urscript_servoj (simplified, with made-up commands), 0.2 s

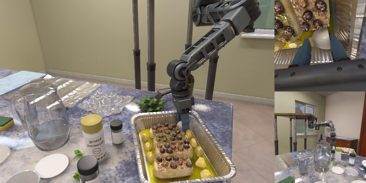R joints 6 100 124 85 83 63 11, 802 -355 47, 12 10 -99, -98 16 -11, 45. Torso joints 434. Camera 1432 -697 528, -88 22 -43, 25 97 -4
servoj([0.1073, 1.7525, 2.1661, 1.4816, 1.4501, 1.0961, 0.1986])
rq_move(134)
set_torso([0.434])

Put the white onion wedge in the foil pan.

servoj([0.0957, 1.7871, 2.1431, 1.5042, 1.4272, 1.1195, 0.2024])
